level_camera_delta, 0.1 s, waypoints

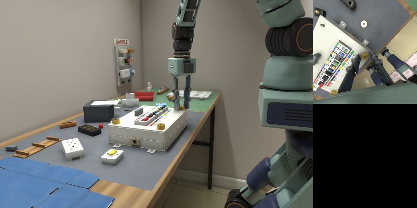R 98 222 910, 0 100 1, 85 0 53, 36. Base. Camera 1093, 0 23 97, 100 2 0

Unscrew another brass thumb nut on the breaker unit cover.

R500499500500500500476 B499499500
